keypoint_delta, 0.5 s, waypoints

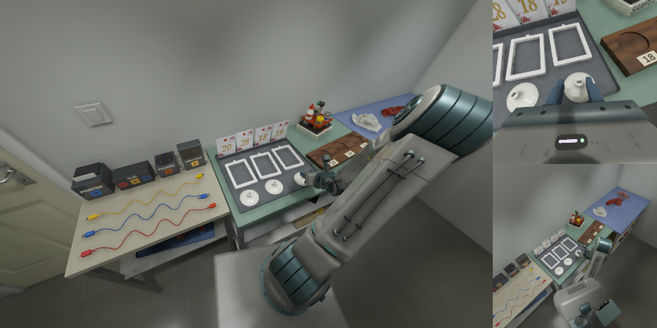R 294 630 511, -14 64 76, 98 0 18, 42. Base. Camera 714, 0 74 67, 100 0 0

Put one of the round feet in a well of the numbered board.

R504540522500500501500500501
